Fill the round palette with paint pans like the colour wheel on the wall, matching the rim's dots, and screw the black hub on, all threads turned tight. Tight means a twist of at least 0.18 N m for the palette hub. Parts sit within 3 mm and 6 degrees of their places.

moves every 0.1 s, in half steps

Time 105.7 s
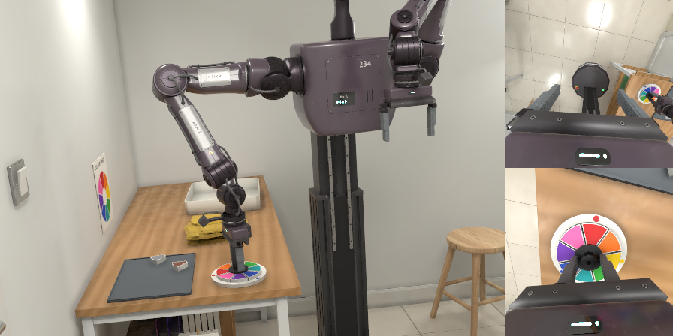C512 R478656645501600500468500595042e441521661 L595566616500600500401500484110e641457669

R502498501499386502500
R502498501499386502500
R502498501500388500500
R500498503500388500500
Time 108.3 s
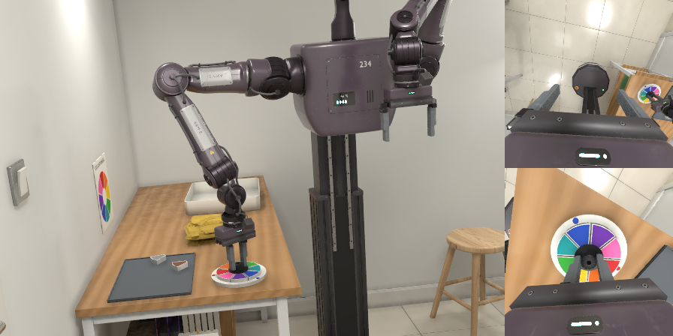C512 R478656645500600500417500443028e442521658 L595566616500600500401500484110e641457669

R500510503500608500500
R500510503500608500500
R502510501500608500500
R502510501500608500500
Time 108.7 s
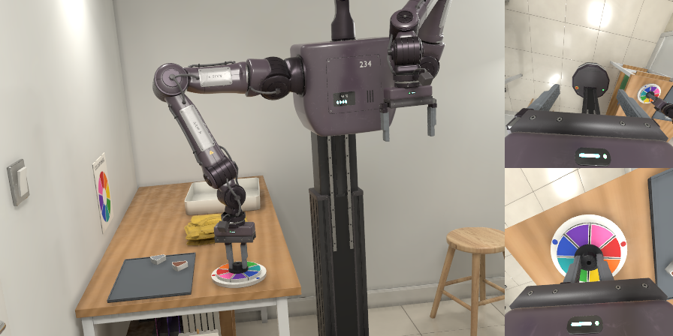C512 R477656645500600500405500532028e442521660 L595566616500600500401500484110e641457669

R502510501500608500500
R502510501500606500500
R502512501500608500500
R502512501500608500500
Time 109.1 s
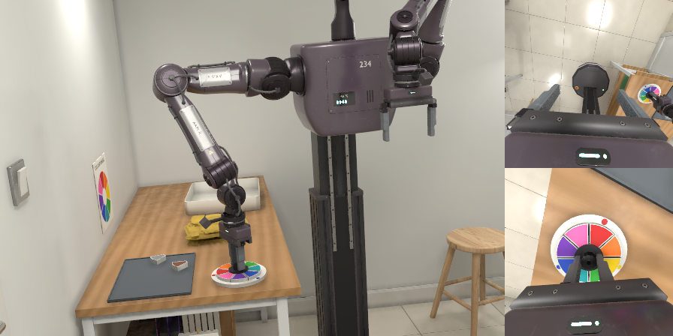C512 R477656645500600500458500591028e441522660 L595566616500600500401500484110e641457669

R502512501500606500500
R502512501500608500500
R502512501500608500500
R502512501500608500500
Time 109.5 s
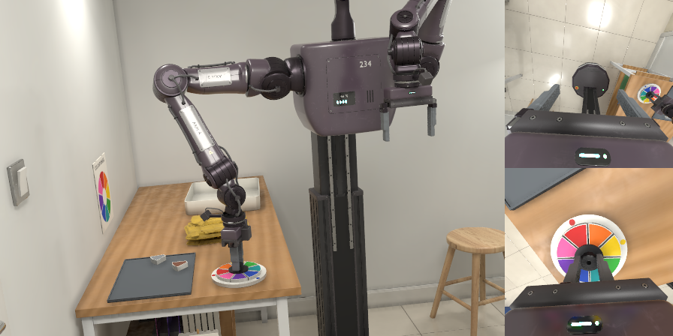C512 R477657645500600500537500593028e441522661 L595566616500600500401500484110e641457669

R502512501500602500500
R502512501500590500500
R502512501500574500500
R502512501500556500500
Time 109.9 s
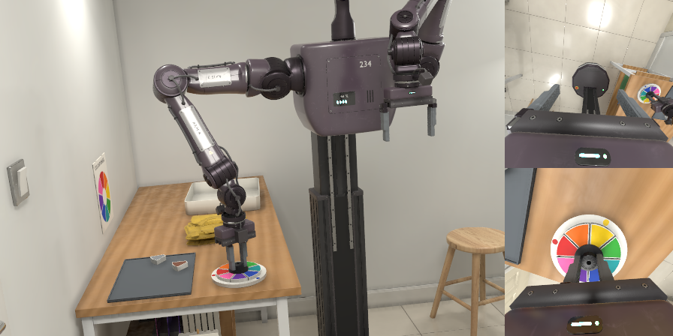C512 R477657645500600500584500555028e441522662 L595566616500600500401500484110e641457669

R502512501500536500500
R502510501
hold
R502510501498504499500
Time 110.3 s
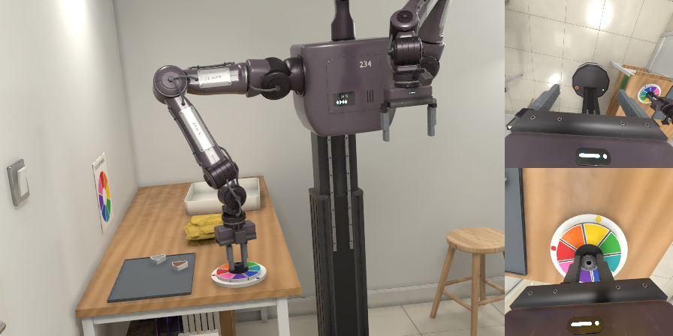C512 R478657645500600500593500537028e441523662 L595566616500600500401500484110e641457669

hold
hold
R500510503500512500500
R500510503500520500500
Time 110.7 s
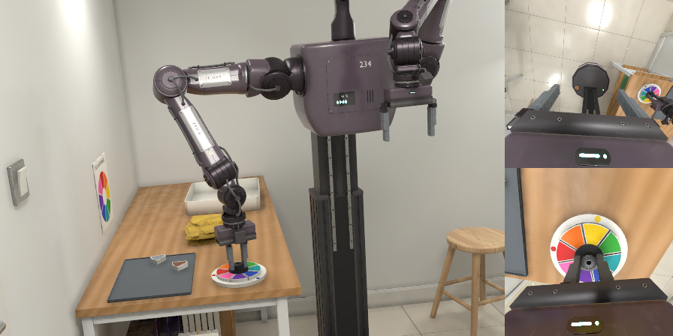C512 R478657644500600500594500535028e441523662 L595566616500600500401500484110e641457669

R500508503500516500500
hold
hold
R500508503500510500500
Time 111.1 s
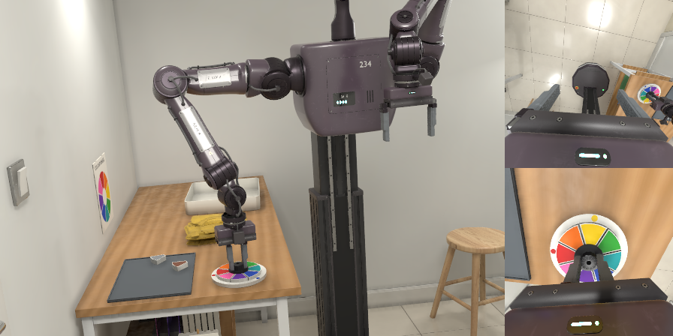C512 R478657644500600500596500528028e441523662 L595566616500600500401500484110e641457669

R500508503500518500500
hold
hold
R500502503
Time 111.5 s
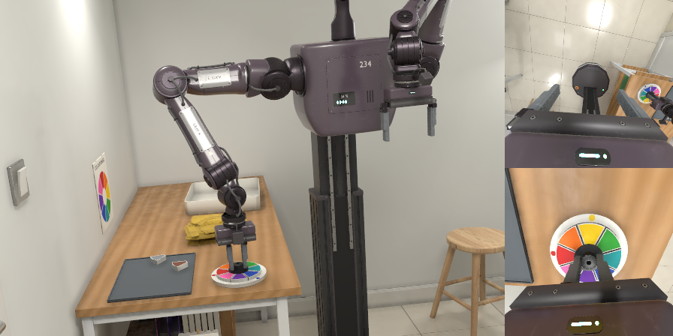C512 R478657644500600500598500521028e441523662 L595566616500600500401500484110e641457669

R500498503500502500510
R502496504
hold
hold
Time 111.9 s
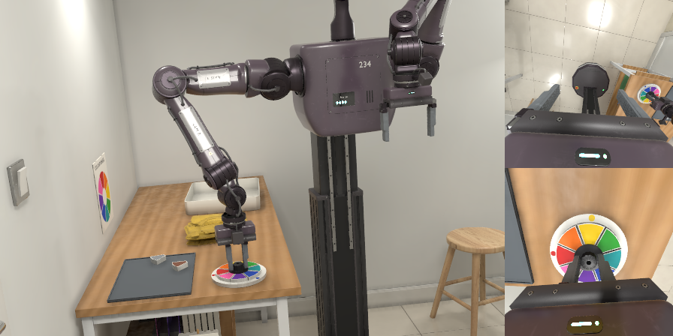C512 R478657645500600500598500521038e441523662 L595566616500600500401500484110e641457670

hold
hold
R500496500500500500524
R500486500e504480485
